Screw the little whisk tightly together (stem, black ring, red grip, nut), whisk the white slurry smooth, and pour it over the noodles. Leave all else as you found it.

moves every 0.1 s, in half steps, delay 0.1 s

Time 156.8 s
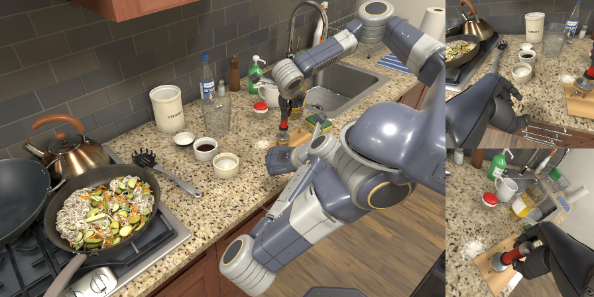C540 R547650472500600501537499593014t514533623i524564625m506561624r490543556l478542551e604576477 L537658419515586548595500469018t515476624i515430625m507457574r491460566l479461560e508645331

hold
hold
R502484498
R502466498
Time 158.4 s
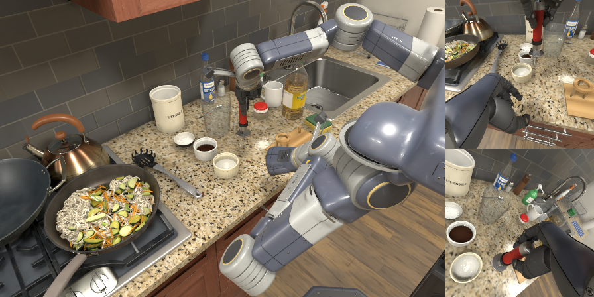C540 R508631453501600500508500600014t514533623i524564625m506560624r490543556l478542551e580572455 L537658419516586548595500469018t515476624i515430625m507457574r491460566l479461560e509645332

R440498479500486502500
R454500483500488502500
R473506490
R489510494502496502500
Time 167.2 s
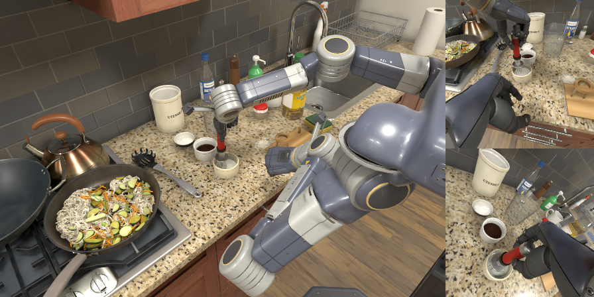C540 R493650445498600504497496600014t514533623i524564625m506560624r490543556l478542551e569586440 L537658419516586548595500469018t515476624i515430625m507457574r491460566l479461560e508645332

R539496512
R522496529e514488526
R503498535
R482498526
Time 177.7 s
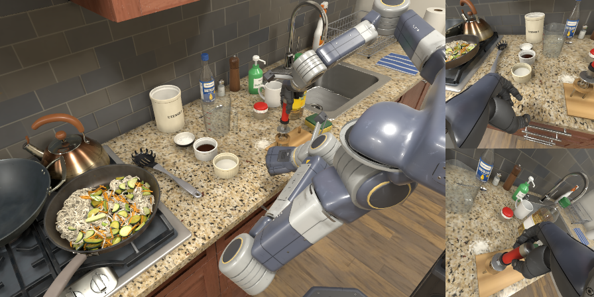C540 R547643471498600504497496600014t513532624i524563625m505560624r490543556l478542551e614572480 L537658419515586548595500469018t515476624i515430625m507457574r491460566l479461560e508645332

R502532498
R502520498
R502508498
hold
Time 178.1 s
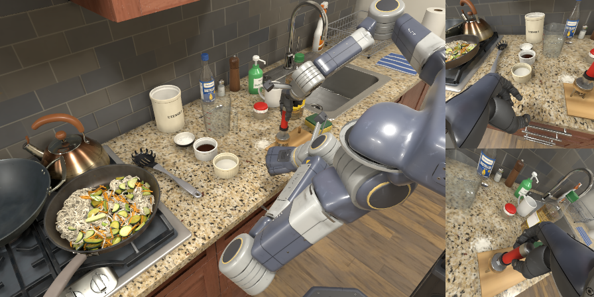C540 R548650471498600504497496600014t513532624i524563625m505560625r490543556l478542551e613575480 L537658419515586548595500469018t515476624i515430625m507457574r491460566l479461560e508645332

hold
hold
Lt500504500i500494501m499500504
Lt500514502i500483502m499498520
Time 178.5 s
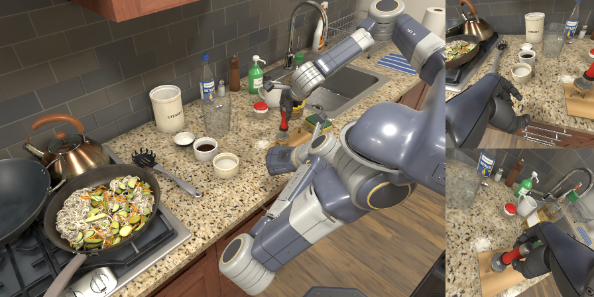C540 R548650471498600504497496600014t513533624i524563625m505560625r490543556l478542551e613575480 L537658419516586548595500469018t515477624i515430625m507457574r491460566l479461560e508645332

Lt500525501i506472501m498478542
Lt500527499i508472498m498445544
Lt500522497i506482497m500448528
Li504492498m502466507
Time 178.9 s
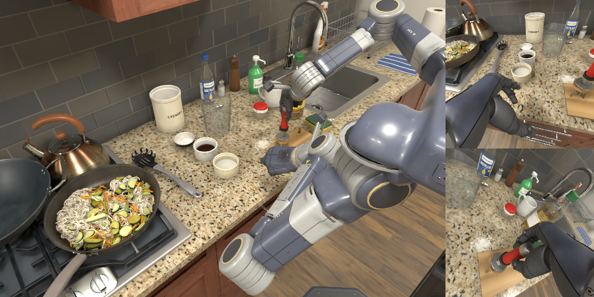C540 R548650471498600504497496600014t513533624i524563625m505560625r490543556l478542551e613575480 L537658419515586548595500469079t515504625i521399626m504421624r491460566l479461560e508645332

Li502497499m502483500
hold
R502500498t504518494i498488496m500495498 L500498500
Rt501507498i499496499m500498499 L491498505
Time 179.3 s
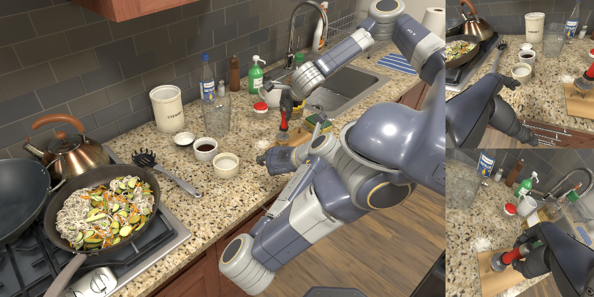C540 R548650471498600504497496600014t513533624i524563625m505560625r490543556l478542551e613575480 L537658419515586548595500469096t515512623i524395625m506395626r491460566l479461560e508645332

Rt500499500i500501500m500501500 L478500513502498500500
Rt500498500i500502500m500502500 L460502527
R502498498t500497500i500503500m500503500 L444504539504496499500e491488491
R502486500t500496500i500504500m500504500 L431504547506496499500e489486492
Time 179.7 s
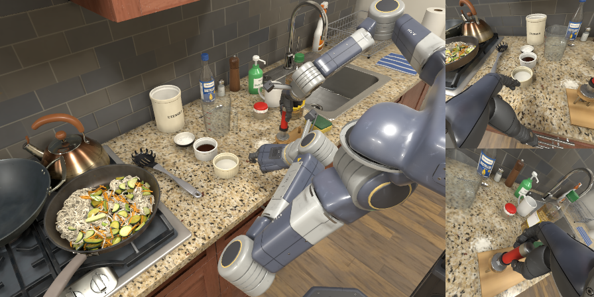C540 R548650471498600504497496600018t513530624i524565625m505562625r490543556l478542551e613575480 L530658424515586549596500470096t515512623i524395625m506394626r491460566l479461560e508644331

R502470498t501489500i500511500m500512500r500498503l500499503 L420504551506496499500e488488498
R502448498t501486500i500513500m500515500r500498506 L418506553506494499500e487488506
R505430497i500509500m501512500r500499504l501498506 L420506553506494499500e486488514
R532432490t501494500r500500503 L426504550506496499500e486488516
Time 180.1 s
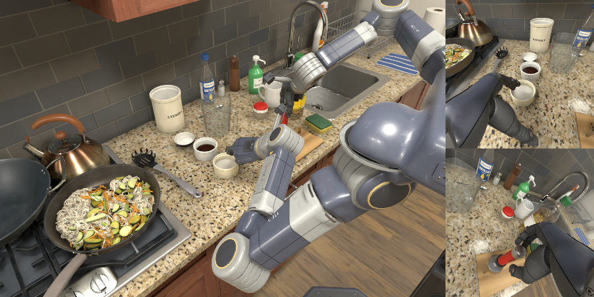C540 R548641471498600504497496600043t514518624i524577625m505576625r490541560l478541554e614572480 L512660436514584553597500474096t515512623i524395625m506394626r491460566l479461560e505641331

R563446483r500500502l500500503 L433502545506496499500e487488518
R584464476r500500502l500500502e563498513 L444502537506496501500e489490519
R597480473r500500502l500500502e566528521 L455504530504496501500e492492517
R597488473r500500502e566536519 L473510520e496498512
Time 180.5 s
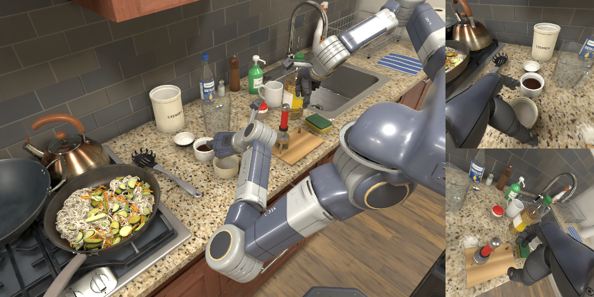C540 R562631467497600505497495600049t515515624i524579625m506579625r490541563l478540558e625566481 L498661445514581556597500477096t515512623i524395625m506394626r491460566l479461560e502639334

R590490474r500500502e561534515 L488516510502498500500e503504505
R580492477r500500502e553532510 L498514502
R570492480e548528507
R555494482
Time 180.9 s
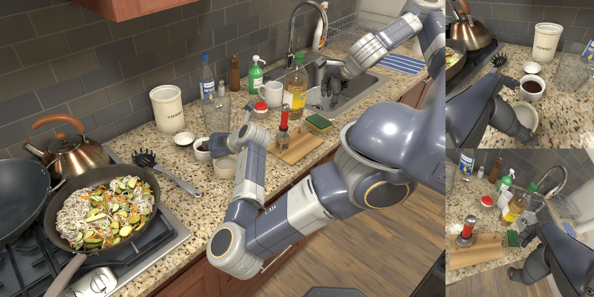C540 R580629462497600505497495600049t515514624i524579625m506579625r490541565l478539559e638573484 L495663447513581557597500478096t515512623i524395625m506394626r491460566l479461560e502639336

R542494488e524518499
R523496493e514516502
R509500495
hold
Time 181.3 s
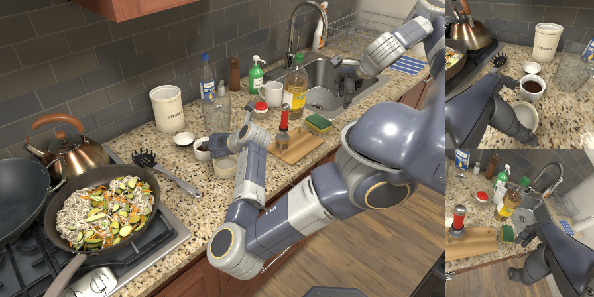C540 R588628460497600504497496600049t515514624i524579625m506579625r490541566l478539559e645577485 L495663447513581557598500478096t515512623i524395625m506394626r491460566l479461560e502639335

R500500498
hold
hold
L500498498
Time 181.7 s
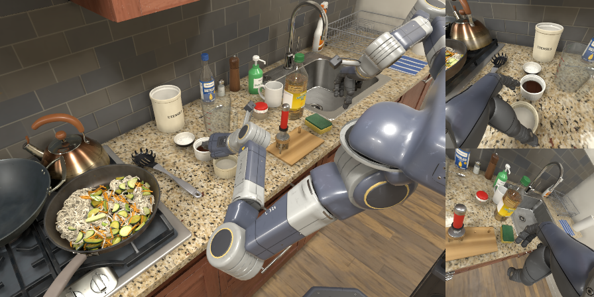C540 R588628460498600504497496600049t515514624i524579625m506579625r490541566l478539559e645577485 L495663447513581557598500478096t515512623i524395625m506394626r491460566l479461560e502639336

hold
L500498498
hold
hold
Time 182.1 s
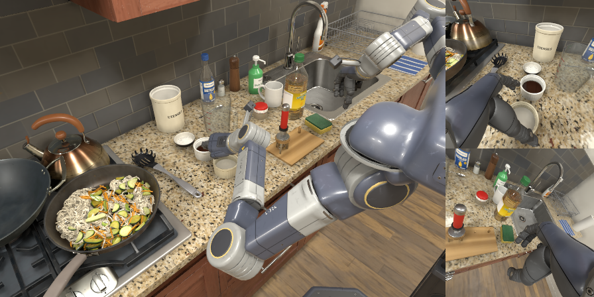C540 R588628460498600504497496600049t515514624i524579625m506579625r490541566l478539559e645577485 L495663447513581557598500478096t515512623i524395625m506394626r491460566l479461560e502639335

L502518498
L502538500
L502548500
L500550500e515514494
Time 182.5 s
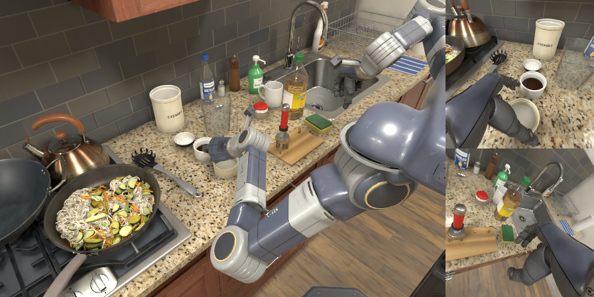C540 R588628460498600504497496600049t515514624i524579625m506579625r490541566l478539559e645577485 L495669448513581557597500478096t515512623i524395625m506394626r491460566l479461560e504641335

L500548498e511512495
L500538498e510512497
L502526498
L502516498
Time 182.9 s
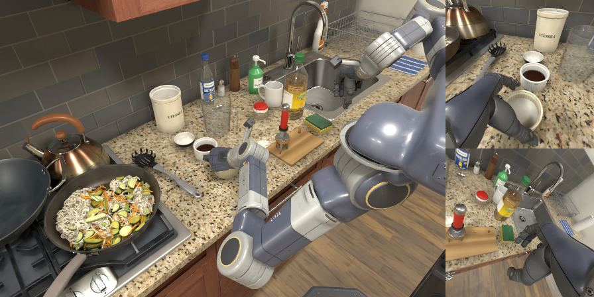C540 R588628460498600504497496600049t515514624i524579625m506579625r490541566l478539559e645577485 L495679448513581557597500478096t515512623i524395625m506394626r491460566l479461560e507644334

L502510498
hold
hold
Lt500491502i500505501m500504500
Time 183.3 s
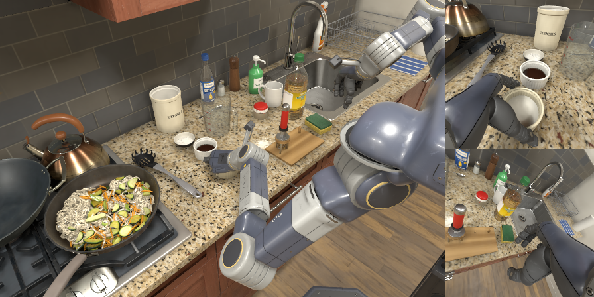C540 R588628460498600504497496600049t515514624i524579625m506579625r490541566l478539559e645577485 L495680448513581557598500478096t515512623i524395625m506394626r491460566l479461560e508645334

Li500506501
Lt500492501i500504500m500504500
Lt500496500i500495499m500504500
Lt500501500m500504500
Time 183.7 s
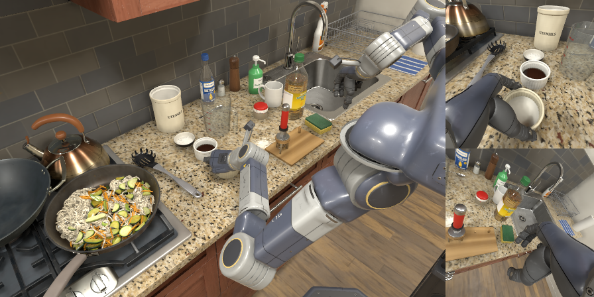C540 R588628460498600504497496600049t515514624i524579625m506579625r490541566l478539559e645577485 L495681448513581557598500478090t515505624i524402627m506398626r491460566l479461560e508645334

Lt500501500m500504499
Lm500504500
Lm500505500
Lm500505500
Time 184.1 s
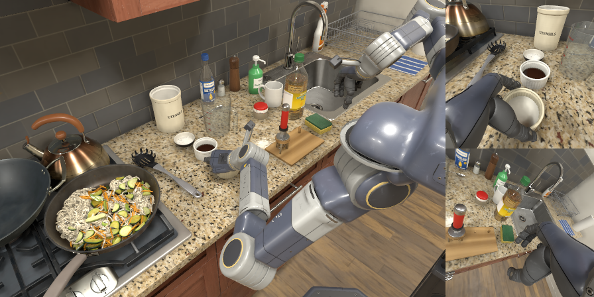C540 R588628460498600504497496600049t515514624i524579625m506579625r490541566l478539559e645577485 L495681448513581557598500478090t515506624i524398626m506404625r491460566l479461560e508645334

Lt500498500m500501500
Lt500486502i500504501m500505500r500500498l500499499
Lt501474502i500509502m500510500r500500497l501500497
Lt501468501i499512502m500515499l501500497
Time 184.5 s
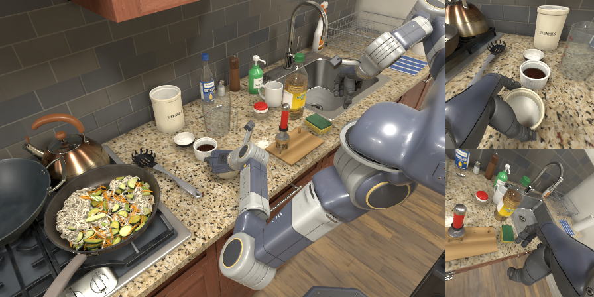C540 R588628460498600504497496600049t515514624i524579625m506579625r490541566l478539559e645577485 L495681448513581557598500478085t515504624i523402627m506405625r491460565l479461559e508645334

Lm500516499r500500497l501500497
Lt501469500m500516499r499500497l500500497
L500500498
Lt502469500r500500497l500500498
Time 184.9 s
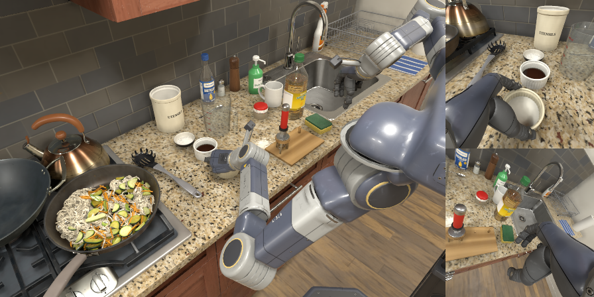C540 R588628460498600504497496600049t515514624i524579625m506579625r490541566l478539559e645577485 L495680448513581557598500478083t515503625i524403627m506406625r490460561l479461555e508645334

hold
Lr500499497l500499498
hold
hold
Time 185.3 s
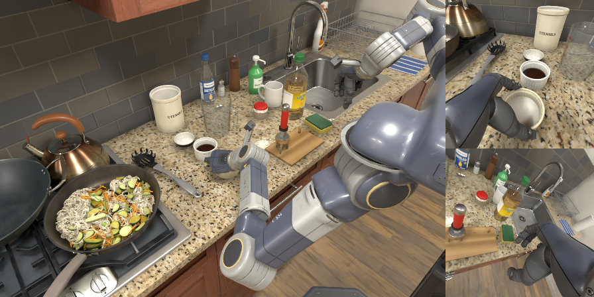C540 R588628460498600504497496600049t515514624i524579625m506579625r490541566l478539559e645577485 L495680448513581557598500478083t515503625i524403627m506406625r490460558l479460553e508645333

L500484498r500499499l500499499
L500464498
L495440495e475474503
L488424486500502500500r499499499l500499499e469464494
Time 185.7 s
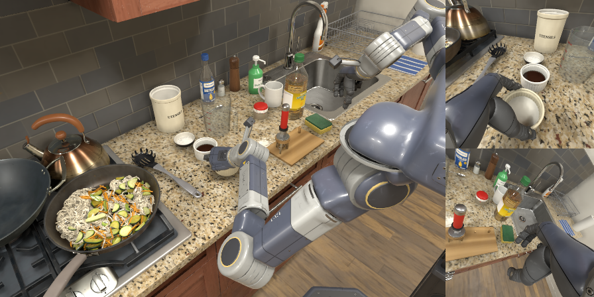C540 R588628460498600504497496600049t515514624i524579625m506579625r490541566l478539559e645577485 L494676447513581557598500478083t515503625i523404627m505406625r490459557l478459552e507644334

R503498496 L466432467500504500500e472464472
L446448450500504500500e479466451
L435458442502504500500e486464441
L432464442502504500500e488460440
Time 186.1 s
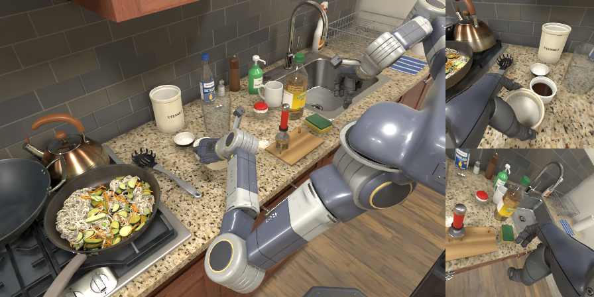C540 R588628460498600504497496600049t515514624i524579625m506579625r490541566l478539559e644577485 L485663440514581557597500476083t515503625i523404627m505406625r490458556l478458551e502637328

L433466442500504500500e490458442
L433466442500504500500e493456447
L433466442500504500500e495454449
L434466440500504500500e499456453
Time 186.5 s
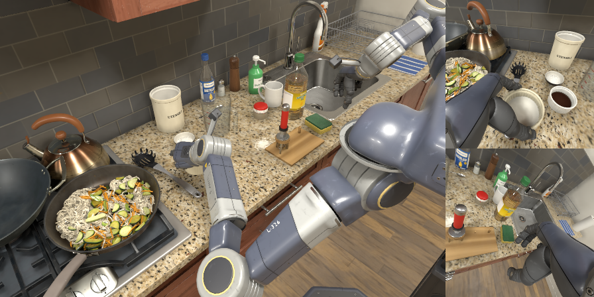C540 R587628460498600504497496600049t515514624i524579625m506579625r490541566l478539559e644577485 L470656427516581557596500472083t515503625i523404627m505406625r490458556l478458551e500628314

L434468440500504502500e500458458
L432472440500504502500e501462464
L432476440500504500500e504470470
L434478438e505474477
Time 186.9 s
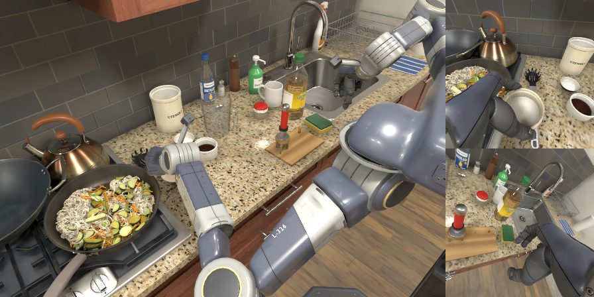C540 R588628460498600504497496600049t515514624i524579625m506579625r490541566l478539559e645577485 L454649414518581556595500469083t515503625i523403627m505406625r490458556l478458551e500619305

L434482438500502500500e505480480
L434484438e504490488
L432488438500502500500e501496496
L432490438e498498502
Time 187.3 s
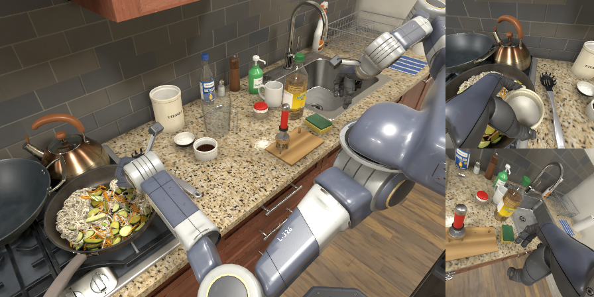C540 R587628460498600504497496600049t515514624i524579625m506579625r490541566l478539559e644577485 L439646400519581556595500468083t515503625i523403627m505406625r490458556l478458551e501615300

L434490436500502502500e495498505
L436490436e493498509
L438492439e488498516
L441494443e483492520
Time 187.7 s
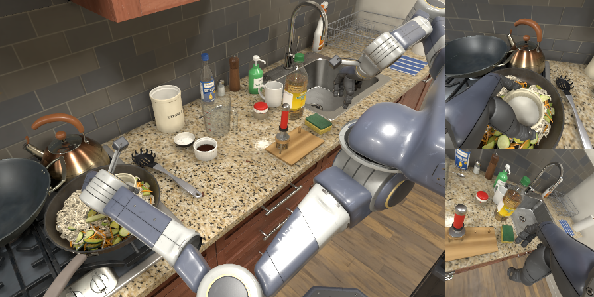C540 R587628460498600504497496600049t515514624i524579625m506579625r490541566l478539559e644577485 L424645386519581556594500467083t515503625i523404627m505406625r490458556l478458551e501614301

L448494450e483488520
L459492460e483490520
L472494470e483492518
L483494479500502500500e488490514
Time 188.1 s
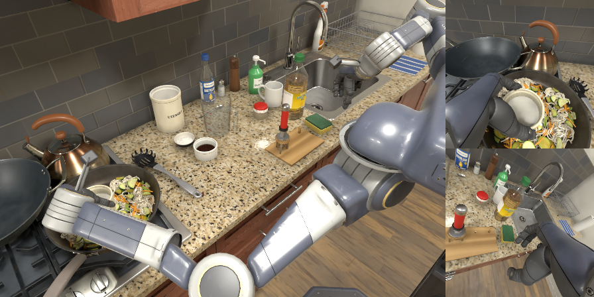C540 R587628460498600504497496600049t515514624i524579625m506579625r490541566l478539559e645577485 L412644376520581556594500467083t515503625i523403627m505406625r490458556l478458551e498613304

L492494489
hold
Lt500469500m501515499r500499499
hold
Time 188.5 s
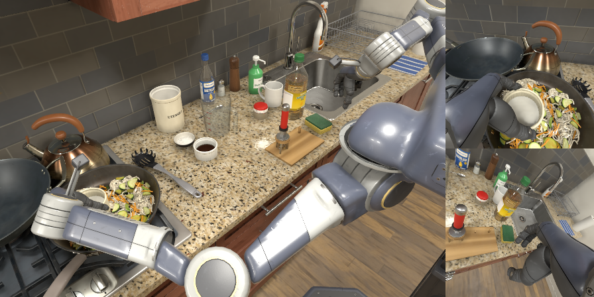C540 R587628460498600504497496600049t515514624i524579625m506579625r490541566l478539559e645577485 L410644374520581556594500466083t515503625i523403627m505406625r490458556l478458551e496611306

hold
hold
hold
L506496501
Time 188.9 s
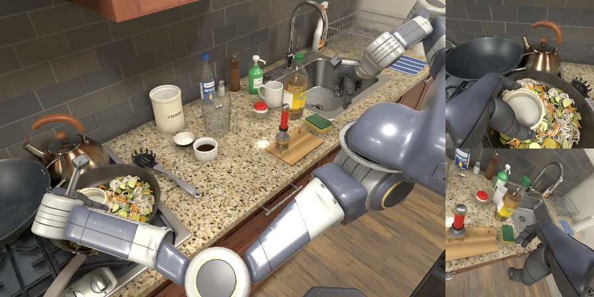C540 R587628460498600504497496600049t515514624i524579625m506579625r490541566l478539559e645577485 L410644374520581556594500466083t513503625i523403627m506406626r490457556l478458551e496611306

Lt503469500
hold
hold
L504502503489500505500
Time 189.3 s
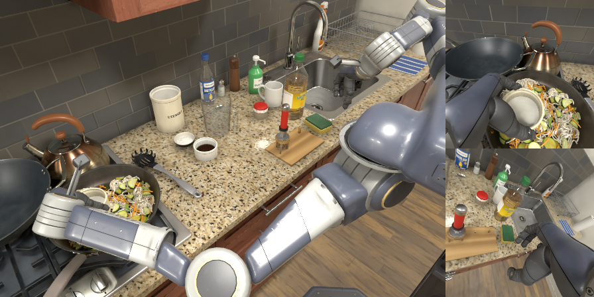C540 R587628460498600504497496600049t515514624i524579625m506579625r490541566l478539559e645577485 L410644374520581556594500466083t514503625i523403627m506406626r490457556l478458551e496611306

L503506507479500509500
L505508509470500512500
L507510509468500514500
L507512511466500513500
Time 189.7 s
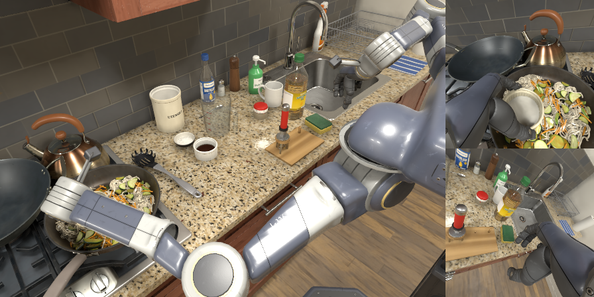C540 R587628460498600504497496600049t515514624i524579625m506579625r490541566l478539559e645577485 L410647375514590541594501466083t514503625i523403627m506406626r490457556l478458551e496609306

L507516511466500511500
L506516513466500511500e483464518
L506516513466500513500
L508506513466500513500
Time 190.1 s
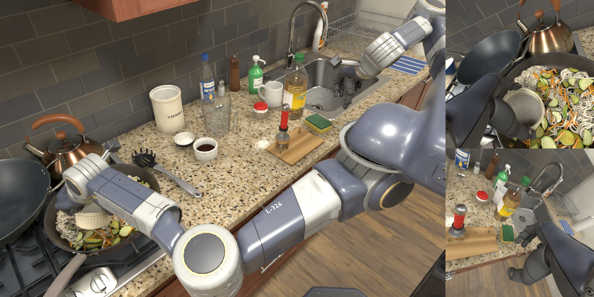C540 R587628460498600504497496600049t515514624i524579625m506579625r490541566l478539559e645577485 L411651377506599516594500466083t515503625i523403627m506406626r490457556l478458551e493602308

L508496513466500511500
L508492511468500512500
L508492511470500512500
L508494511470500512500
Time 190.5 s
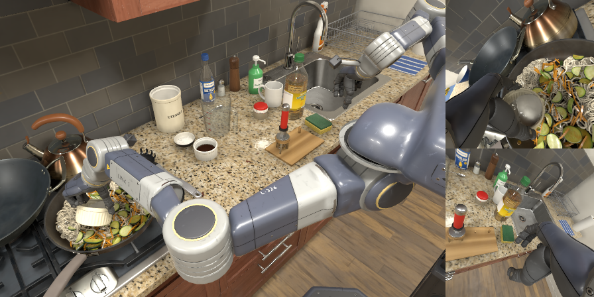C540 R587628460498600504497496600049t515514624i524579625m506579625r490541566l478539559e645577485 L411652379496600491594500466083t515503625i523403627m506406626r490457556l478458551e490595313

L508496513468500512500e486472542
L508498513470500512500e485474546
L508500513470500510500
L510502514470500510500
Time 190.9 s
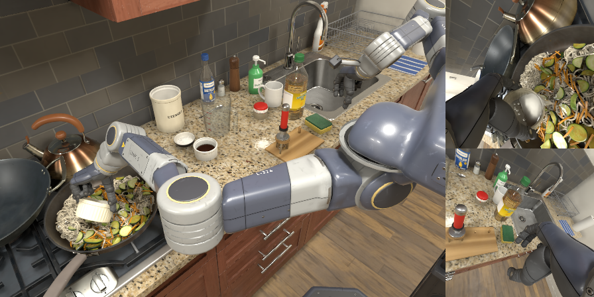C540 R587628460498600504497496600049t515514624i524579625m506579625r490541566l478539559e644577485 L412652380488594468594500466083t515503625i524403627m506406626r490457556l478458551e487590321

L508502513470500512500
L508504513470500512500
L510504516470500510500
L510506516470500510500
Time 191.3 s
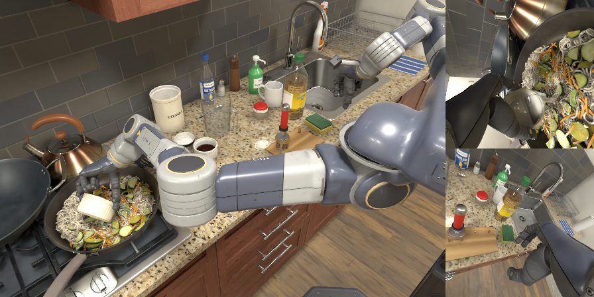C540 R587628460498600504497496600049t515514624i524579625m506579625r490541566l478539559e644577485 L413653383481583448594500466083t516503625i524403627m506406626r490457556l478458551e485588332

L508508513470500512500
L508510513470500512500
L510510516470500512500e503512565
L510508516470500512500e505514567
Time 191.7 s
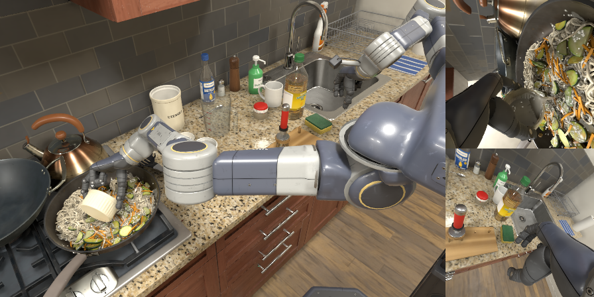C540 R587628460498600504497496600049t515514624i524579625m506579625r490541566l478539559e644577485 L414655386474567431594500466083t516503625i524403627m506406626r490457556l478458551e484590344

L508506515470500510500e509518564
L508504513468500510500
L508500513470500512500t499469500m501515499
L508504511472500510500
